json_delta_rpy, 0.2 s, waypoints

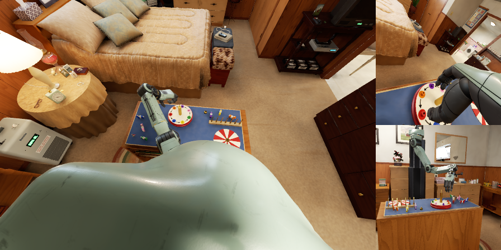R 587 379 934, 5 -4 -100, 83 -55 6, 63, tips 19 15 148, 31 97 149, 8 97 150, -13 48 79. Base. Head 21 62. Camera 69 24 1696, 45 17 -88, 37 -93 0

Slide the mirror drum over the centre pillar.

{"arm": {"position": {"x": -28.7, "y": 39.5, "z": -8.4}, "rotation": {"roll": 0.0, "pitch": -0.1, "yaw": 2.5}, "grip": 0.56, "thumb": {"thumb_x": 0.1, "thumb_y": -0.5, "thumb_z": 0.0}, "index": {"index_x": 0.0, "index_y": 0.3, "index_z": 0.0}, "middle": {"middle_x": -0.1, "middle_y": 0.0, "middle_z": 0.0}, "ring": {"ring_x": 0.0, "ring_y": 0.0, "ring_z": 0.1}}, "base": {"forward": 0.2, "left": 0.0, "turn_left": 0.0}, "head": {"pan": -0.1, "tilt": 0.0}}
